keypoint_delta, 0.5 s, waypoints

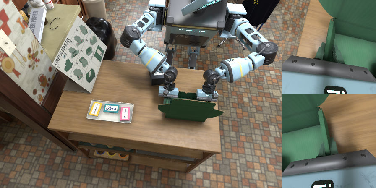R 136 998 513, -8 85 -51, -99 -1 13, 9. L 351 986 480, -8 83 -55, -99 0 14, 27. Base. Camera 1879, -1 86 52, 100 2 0

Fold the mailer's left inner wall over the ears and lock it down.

R501510503487497495505496493 L512503496522501499485500505 B500500500
